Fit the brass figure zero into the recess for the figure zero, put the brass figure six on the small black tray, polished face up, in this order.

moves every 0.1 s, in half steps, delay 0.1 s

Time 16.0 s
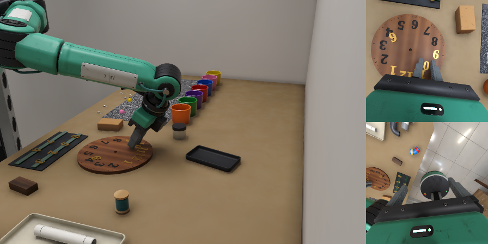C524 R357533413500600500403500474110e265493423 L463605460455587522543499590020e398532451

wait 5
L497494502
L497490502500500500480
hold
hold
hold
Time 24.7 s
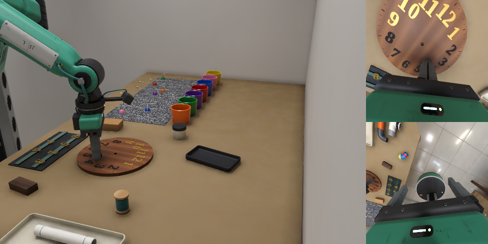C524 R338533405500600500403500474110e248495421 L441606444501600500510500401002e366497453

L529450500495490496500
L549446502492484495500
L574460500488476493500e550484504
L594482499485470491500
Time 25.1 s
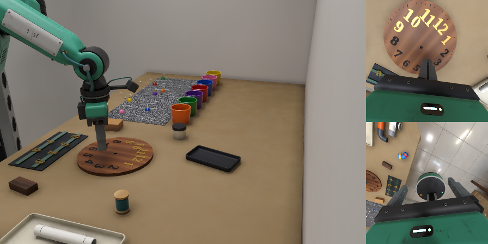C524 R338533405500600500403500474110e248495421 L447598443502600497517496402002e368493454

L606494498484466489500
L609498499484466489500
L609496499482466487500
L609494499482466487500
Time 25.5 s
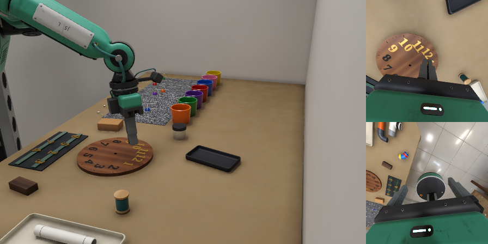C524 R339533405500600500403500474110e248495421 L468596442511599487539484409002e383493454

L607492500481466489500
L605494501481466489500e571520511
L607494500484466489500e570524512
L604496500484468489500
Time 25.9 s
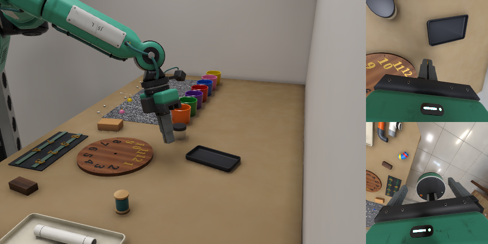C524 R339533405500600500403500474110e248495421 L491595442522595478558469425002e398497456

L590506499484470489500
L571516500486474490500
L550520501490480492500
L532516501494486494500
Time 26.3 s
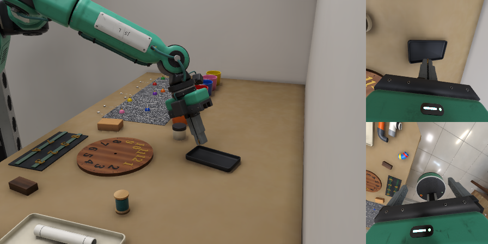C524 R339533405500600500403500474110e248495421 L510597441534591475571458443002e410503458

L513508499
L503500501499498498500
hold
L497498502
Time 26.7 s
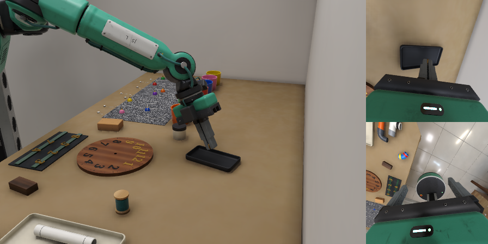C524 R339533405500600500403500474110e248495421 L515599441537589474573455449002e413506459

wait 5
L497496502
L496496500
hold
hold
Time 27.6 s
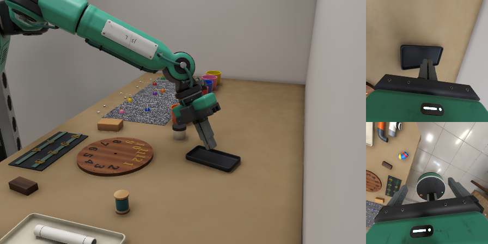C524 R339533405500600500403500474110e248495421 L515599441537589474573455449002e413506459

hold
L504508500
L511518495498500501500
L511524495
L505520497
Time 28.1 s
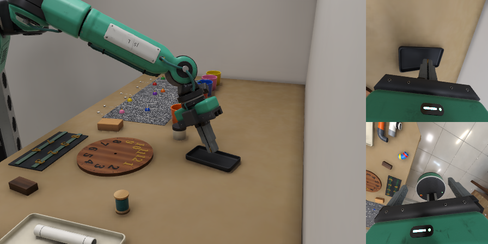C524 R339533405500600500403500474110e248495421 L516602440537589474573455449002e415509459

L500516500499500498500
L498512501499498498511
L502504499
L505498497
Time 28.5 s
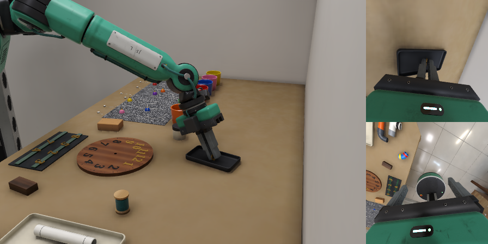C524 R339533405500600500403500474110e248495421 L517606439538589474573454450012e416512459

L503500498
hold
hold
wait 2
L495498503
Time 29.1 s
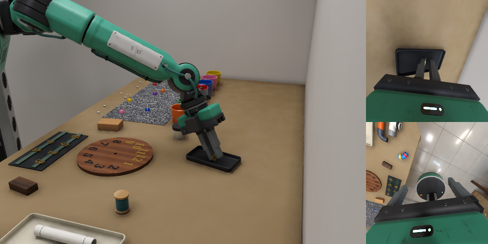C524 R339533405500600500403500474110e248495421 L518606439538589474574454450013e416512459

L490496506
L485496510
L484496512
L483496511
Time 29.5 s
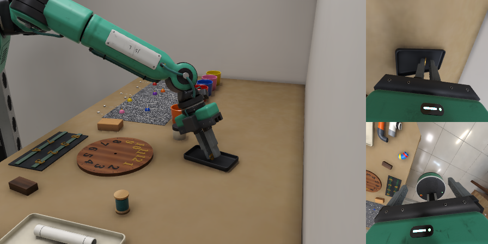C524 R339533405500600500403500474110e248495421 L516605440537589474573454450013e415511459

L483492511
L487480509
L488466508500500500526
L492446505e488466503
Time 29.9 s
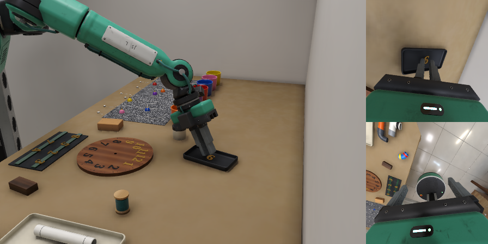C524 R339533405500600500403500474110e248495421 L513603442537589474573454450013e413508458

L492430505500500500540
L495418503500500500540
L495420503500500500540
L498438501500500500537
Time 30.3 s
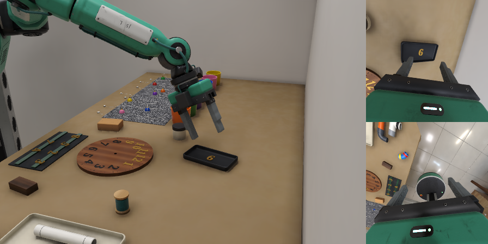C524 R339533405500600500403500474110e248495421 L512589443538589474573454450083e410499459

L498460501
L498480501
hold
L498496501
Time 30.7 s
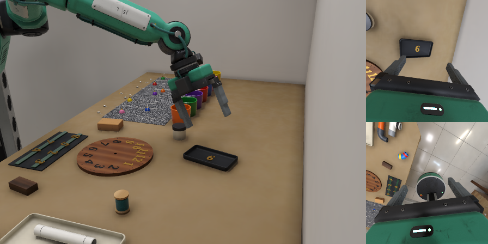C524 R339533405500600500403500474110e248495421 L512582443537589474573454450110e407495460

hold
hold
hold
hold
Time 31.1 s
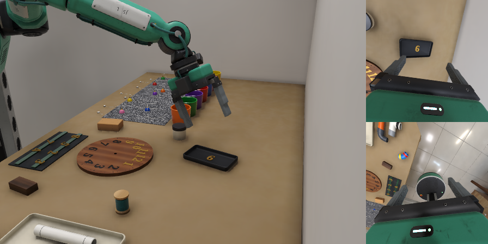C524 R339533405500600500403500474110e248495421 L512582443537589474573454450110e407495460

hold
hold
hold
hold
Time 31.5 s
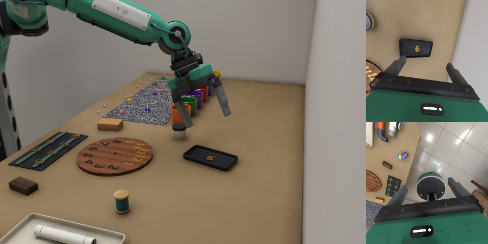C524 R339533405500600500403500474110e248495421 L512582443537589474573454450110e407495460

done
